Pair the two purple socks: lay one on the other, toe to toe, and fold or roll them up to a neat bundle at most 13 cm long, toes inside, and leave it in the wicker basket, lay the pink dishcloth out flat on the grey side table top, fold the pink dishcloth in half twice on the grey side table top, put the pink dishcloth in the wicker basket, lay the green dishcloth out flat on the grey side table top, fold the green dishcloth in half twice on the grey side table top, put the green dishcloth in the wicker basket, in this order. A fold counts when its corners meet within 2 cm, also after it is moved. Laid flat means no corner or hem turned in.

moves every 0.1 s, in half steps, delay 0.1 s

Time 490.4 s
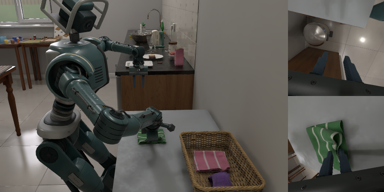C520 R506652515496582557506557418015e477585419 L491626626500600500400500498040e431566671

R499500498496500500500
R499502489478500499500e523480511
R501502478457500498500e541474525
R503504470443500496500e551478538
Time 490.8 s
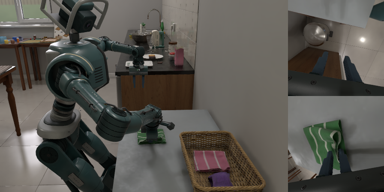C520 R506652512496590543507544410015e481582422 L491626626500600500400500498040e431566671

R501500469442500494500e556476549
R496474482454500495500
R488450499468500497500
R469462519478500499500 L500500500
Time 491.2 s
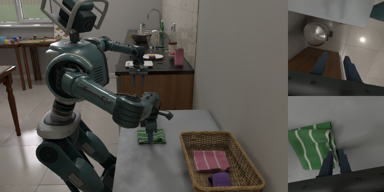C520 R505647508500599511508511401015e491576431 L491626626500600500400500498040e431566671

R454490528482500500500
R456518525488500499500
R465536514493500499500
R481546502496500502500
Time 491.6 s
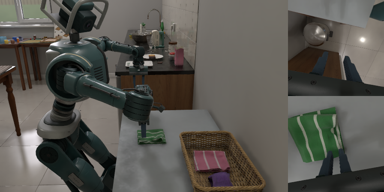C520 R497649513501600501508501400015e497578439 L491626626500600500400500498040e431566671

R495544494
R499528494
R501504497500500500497
R499482498500500500496
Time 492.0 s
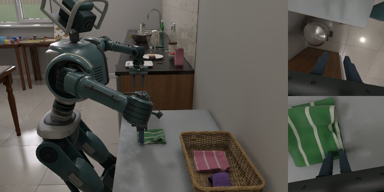C520 R496655512500600500508500400015e496581439 L491626626500600500400500498040e431566671

R500458500500500500522
R503436512497500499500e514462511
R507432525493500499500e526458532
R514448553491500500500e538474566
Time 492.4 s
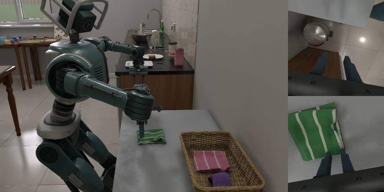C520 R497643515501600498508498400032e499574442 L491626626500600500400500498040e431567671

R520474575492500502500e542488589
R522488585492500502500
R523492582493500499500
R519496568495500498500
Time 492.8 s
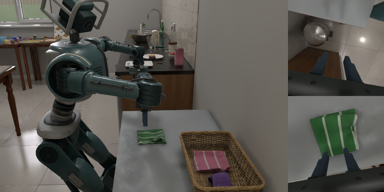C520 R501639531500600491508491401037e507573462 L491626626500600500400500498040e431566671

R514498553496500500500
R507498530
R502498510
hold
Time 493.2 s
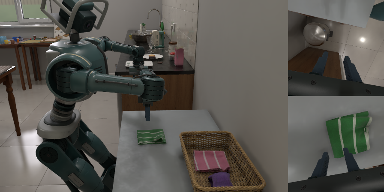C520 R503639539500599489508489401037e508573470 L491626626500600500400500498040e431566671

hold
R503524501502502499500
R504550500502504499500
R504564500
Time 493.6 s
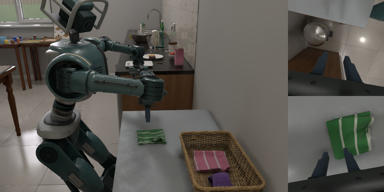C520 R504644539501599490507490401037e508576470 L491626626500600500400500498040e431566671

R504564503502504499500
R501556502e496524506
R500544500
R500524500
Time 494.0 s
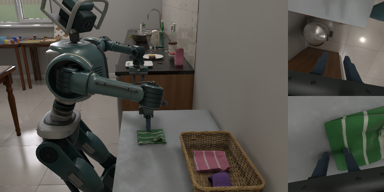C520 R504655539501600491505491401036e507582472 L491626626500600500400500498040e431566671

hold
hold
R500510496496500500492
R500510491494500501484
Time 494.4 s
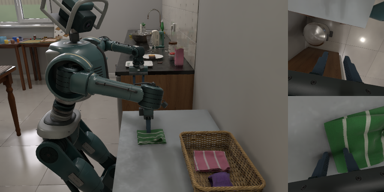C520 R504655539501600491505491400035e507582471 L491626626500600500400500498040e431566671

R500510487489500501500
R500510480487500500490
R501510479487500500490
R501510478489500501491
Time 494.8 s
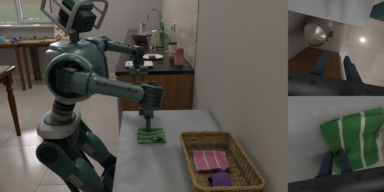C520 R504655538501599486505486401013e507581473 L491626626500600500400500498040e431566671

R500510480491500500493
R499508487496500500495
R498506492
R500504491
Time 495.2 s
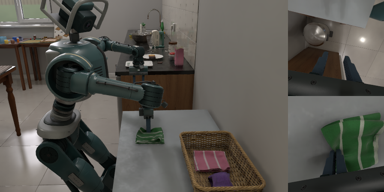C520 R504655536501599484505484401004e507581473 L491626626500600500400500498040e431566671

hold
R499500494
R499484489498500501490
R500462480
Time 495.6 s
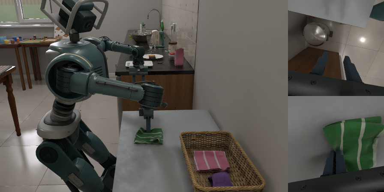C520 R504654535501599483505483402003e507580472 L491626626500600500400500498040e431566671

R502442475
R502434472
R502436472
R500446476e498464472
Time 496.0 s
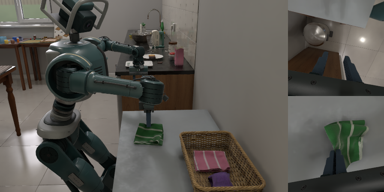C520 R505641529501599483505483402003e507573465 L491626626500600500400500498040e431566671

R499466485
hold
hold
hold
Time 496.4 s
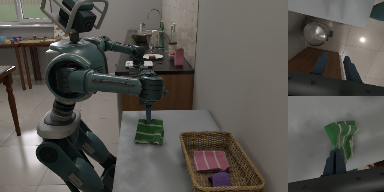C520 R505637527501598483505483402003e507570463 L491626626500600500400500498040e431566671

R499498498
R502486486502500499500
R504470471504500498500
R505456458504500500500
R507444450507500501500
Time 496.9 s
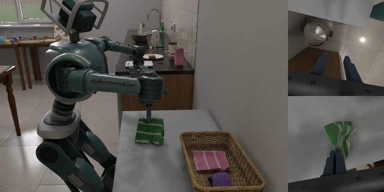C520 R505632523501599484505484401003e505567456 L491626626500600500400500498040e431566671

R517432446507500501500
R522422443507500501500
R526418448506500499500
R532416450508500498500e464458446
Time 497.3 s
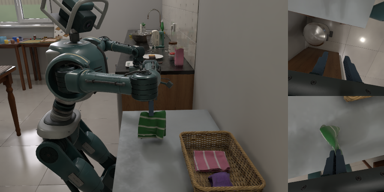C520 R509617511501600490505490401003e499560441 L491626626500600500400500498040e431566671

R541420450507500501500
R549426448507502501500
R557444442509502500500
R565460436509500500500
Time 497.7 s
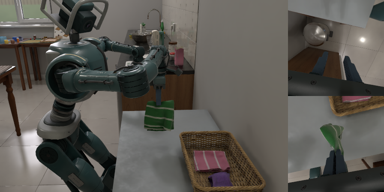C520 R518601501500600496504496400003e492554432 L491626626500600500400500498040e431567671

R571478431509500500500
R573492430508500498500
R575500429506502499500
R577500429506502499500
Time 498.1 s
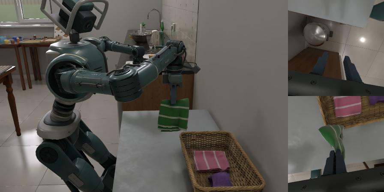C520 R532597488500600502504502400003e488556427 L491626626500600500400500498040e431567671

R577502429508500498500
R574502428508500498500e500500500
R573502430508500498500
R574506432508500498500
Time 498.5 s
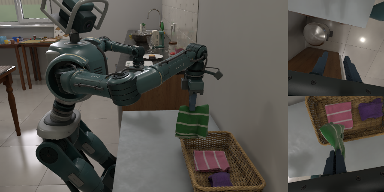C520 R550597470500600509503509400003e488557427 L491626626500600500400500498040e431567671

R570522436507500501500
R561536442506500499500
R542550458506502499500
R526554475
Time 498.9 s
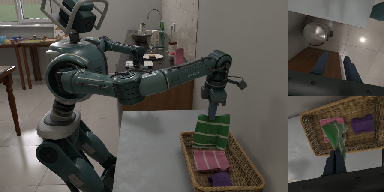C520 R563602457499599515503515401003e492561431 L491626626500600500400500498040e431567671

R513548490504500498500
R507534497
R502518499
hold
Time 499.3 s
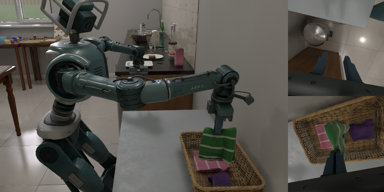C520 R566611454500599517502517402003e492564431 L491626626500600500400500498040e431567671

hold
hold
hold
hold
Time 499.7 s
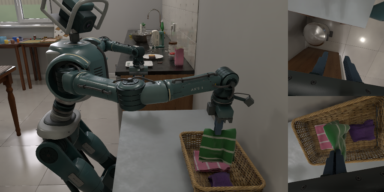C520 R566612454500599517503517402003e492564431 L491626626500600500400500498040e431567671

hold
hold
hold
hold
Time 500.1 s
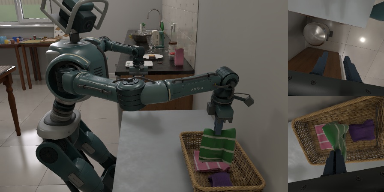C520 R566612454500599517502517402003e492564431 L491626626500600500400500498040e431567671

hold
hold
hold
hold
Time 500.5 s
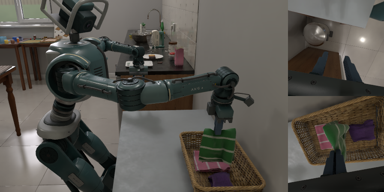C520 R566611454500599517502517402003e492564431 L491626626500600500400500498040e431567671

hold
hold
hold
hold
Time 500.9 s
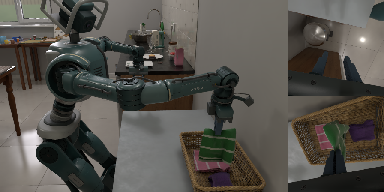C520 R566611454500599517502517402003e492564431 L491626626500600500400500498040e431567671

hold
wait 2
R501510502
R502522504
R502528508498500501500
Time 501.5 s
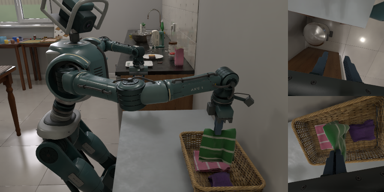C520 R566613455500599517502517402003e493565431 L491626626500600500400500498040e431567671

R501526513e506504504
R502524514497500499500e504502503
R501520517497500499500
R502520519
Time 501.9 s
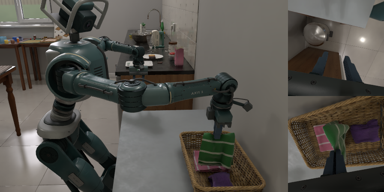C520 R566618457500599515503515401003e493566432 L491626626500600500400500498040e431566671

R502516519498500501500
R501510511
hold
hold
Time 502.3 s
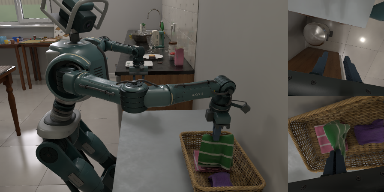C520 R567621461500599514503514401003e494567434 L491626626500600500400500498040e431566671

R500500500
hold
hold
hold
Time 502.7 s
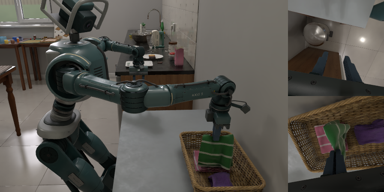C520 R567621460500599514502514401003e494567434 L491626626500600500400500498040e431566671

hold
hold
R499496487497500499500
R498494477496500500500
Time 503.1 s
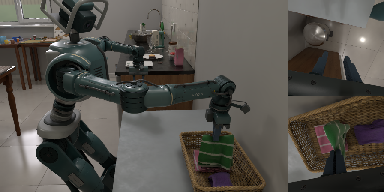C520 R567621460500599513503513401003e494567433 L491626626500600500400500498040e431566671

R498500472496500500500
R499510478496500500500
R500516496496500500500
R502518514496500500500
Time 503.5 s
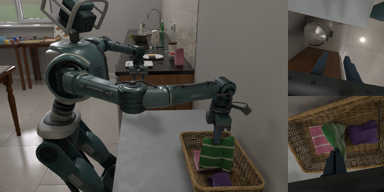C520 R566622455500599510503510401003e493567432 L491626626500600500400500498040e431566671

R502514528496500500500
R502510528496500500500
R501504517
hold
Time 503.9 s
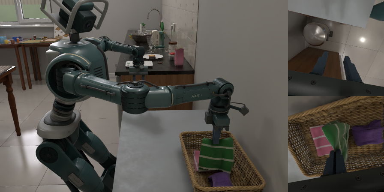C520 R567625460500600507503507400003e495568435 L491626626500600500400500498040e431566671

hold
hold
R499486494504500500500
R498474486509500500500
R497472475511500499500
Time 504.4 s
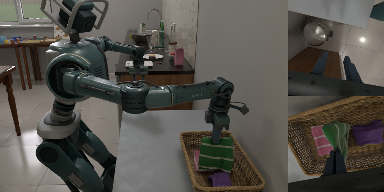C520 R567622459500599510503510401003e494568434 L491626626500600500400500498040e431566671

R498482468509500500500
R498490468509500500500
R498498472509500500500
R499506494
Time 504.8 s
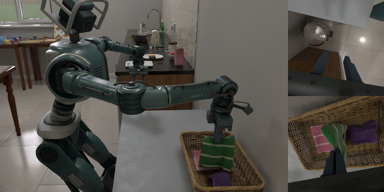C520 R566619453500599517502517401003e492568431 L491626626500600500400500498040e431566671

R500510518
R500510533e504496505
R499508536
R501506535
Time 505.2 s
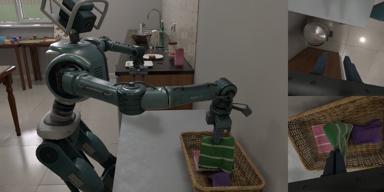C520 R566621458500598517502517402003e493568432 L491626626500600500400500498040e431567671

R500510533
R501514530
R503514525
R502510514
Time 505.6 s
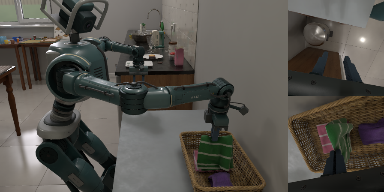C520 R566624464500598517502517402003e494569434 L491626626500600500400500498040e431567671

hold
R500500500
hold
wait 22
R500518509496500500500
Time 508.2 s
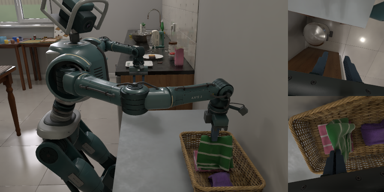C520 R566624465500598517503517402003e494569434 L491626626500600500400500498040e431567671

R501534517489500501500
R503544530485500501500
R502544537484500499500
R501546539484500499500
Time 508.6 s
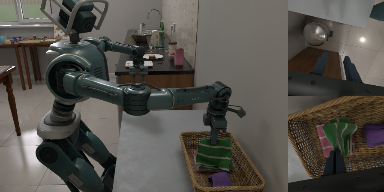C520 R567632469500600509503509400003e497572438 L491626626500600500400500498040e431567671

R500544538485500501500
R501546539485500501500
R502544537484500499500
R500542533484500499500
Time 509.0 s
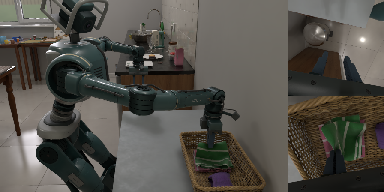C520 R567641478500600498503498400003e501575446 L491626626500600500400500498040e431567671

R498538529487500500500
R500522518
hold
hold
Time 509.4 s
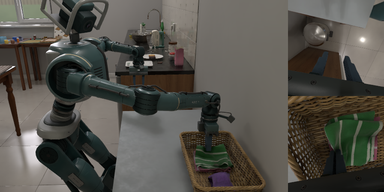C520 R567648483500599490503490401003e503577451 L491626626500600500400500498040e431567671

hold
R500498500500500500521
hold
hold
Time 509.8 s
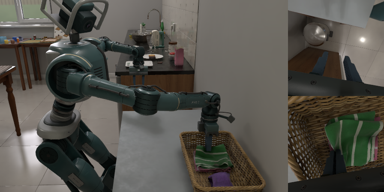C520 R567647483500599490503490401007e503577451 L491626626500600500400500498040e431567671

hold
R501500506504500500500e500494500
R500498513512500501500
R501498515513500500500
